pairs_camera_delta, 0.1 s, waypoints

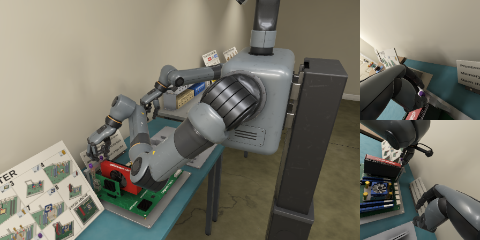R -140 -15 1184, 0 90 43, -95 13 -28, 7, tips 16 30 124, 25 63 125, 6 44 74, -13 40 67. L -312 139 989, 0 90 43, 84 -23 49, 20, tips 17 -28 124, 25 -65 125, 6 -65 125, -13 -40 67. Base. Camera 702, 0 -90 -43

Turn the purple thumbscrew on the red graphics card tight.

R: position x=+0 y=+0 z=+0 rotation rx=+0.1 ry=+0.8 rz=+0.1 grip=+1 thumb thumb_x=+0 thumb_y=+0 thumb_z=+0 index index_x=+0 index_y=-1 index_z=+0 middle middle_x=+0 middle_y=+0 middle_z=+0 ring ring_x=+0 ring_y=+0 ring_z=-1 | L: position x=+0 y=+0 z=+0 rotation rx=-0.1 ry=+0.2 rz=+0.1 grip=-11 thumb thumb_x=+0 thumb_y=-6 thumb_z=+0 index index_x=-1 index_y=+7 index_z=+0 middle middle_x=+0 middle_y=+5 middle_z=+0 ring ring_x=+0 ring_y=+0 ring_z=+0 | base forward=+0 left=+0 turn_left=+0.0
